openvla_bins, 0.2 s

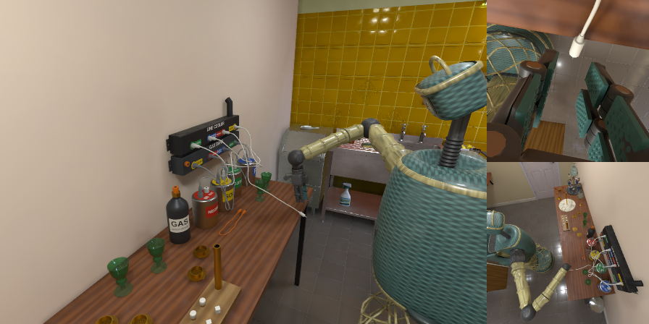R 323 199 1439, 19 96 23, 55 -29 78, 30. Base. Camera 804, 1 -94 -35

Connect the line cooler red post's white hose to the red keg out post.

133 142 136 119 132 115 69 128 128 128
